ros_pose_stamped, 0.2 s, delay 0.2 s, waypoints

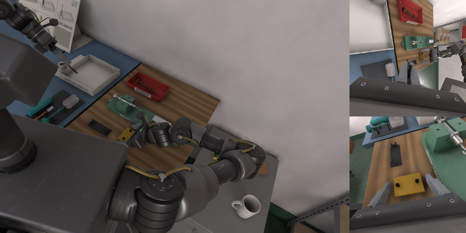R 405 -69 17, 21 73 -64, 96 -28 0, 92. L 550 239 201, -2 -71 -71, -51 -60 61, 5. Base. Camera -79 -260 790, 64 2 -76, 21 -96 16
right_pose: {position: {x: 0.4052, y: -0.0688, z: 0.0174}, orientation: {x: -0.725, y: -0.544, z: -0.337, w: 0.254}}
right_gripper: {position: 0.0922}
left_pose: {position: {x: 0.5499, y: 0.2390, z: 0.2007}, orientation: {x: 0.889, y: -0.250, z: 0.095, w: 0.371}}
left_gripper: {position: 0.0046}
base: {forward: 0.0000, left: 0.0000, turn_left: 0.000}

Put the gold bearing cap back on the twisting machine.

right_pose: {position: {x: 0.4051, y: -0.0686, z: 0.0172}, orientation: {x: -0.726, y: -0.545, z: -0.336, w: 0.253}}
right_gripper: {position: 0.0522}
left_pose: {position: {x: 0.5497, y: 0.2384, z: 0.2007}, orientation: {x: 0.890, y: -0.250, z: 0.096, w: 0.369}}
left_gripper: {position: 0.0002}
base: {forward: 0.0000, left: 0.0000, turn_left: 0.001}
